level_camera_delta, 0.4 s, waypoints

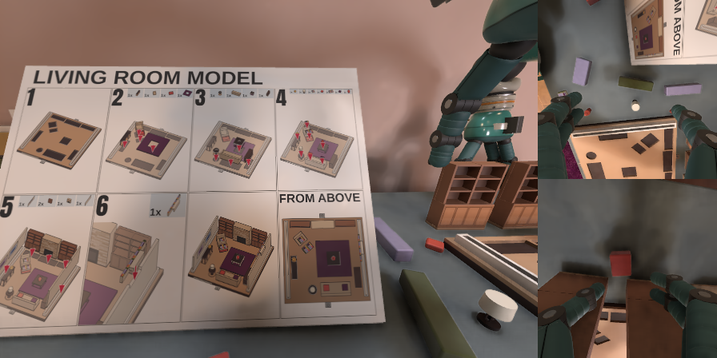R 466 146 396, 5 99 -16, 98 -2 21, 57, tips 0 -38 145, 12 37 147, -12 37 146. L 172 41 133, 0 100 -1, 14 1 99, 114, tips 0 66 146, 12 -65 147, -12 -65 147. Base. Camera 227, 0 33 94, 100 0 0

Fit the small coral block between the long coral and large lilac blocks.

R501512498500500500501t500499500i500500500m500500500 L524584513501514499501t500501500i500499500m500500500 B500500500
